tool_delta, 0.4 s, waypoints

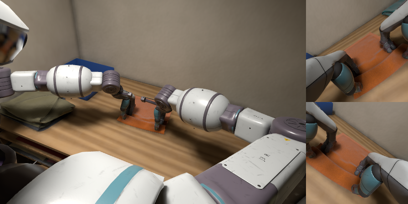R 81 655 709, -9 99 -13, 23 15 96, 34, tips 21 31 153, 30 85 155, 6 86 155. L -89 653 773, -1 99 -15, -40 -14 -90, 34, tips 21 -31 153, 30 -85 155, 5 -86 155. Base. Camera 683, 5 58 81, 100 -9 0

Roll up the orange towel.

R502479504498500499501t500499500i500501499m500500500 L501513503502499500500t500500500i500499500m500500500 B500500500
